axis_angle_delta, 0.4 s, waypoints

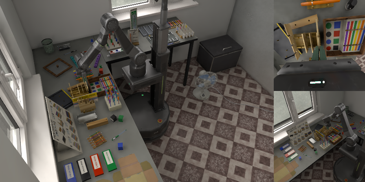R 522 -35 137, 1 -1 -100, -100 6 -1, 3. Base. Camera 735 1463 1514, -28 -63 -72, -90 43 -2

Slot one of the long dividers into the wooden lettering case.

position: -7.4 0.4 -2.2; rotation: 0.38 0.83 0.40 0.7; gripper: 0.0
base: 0.0 -0.1 0.0
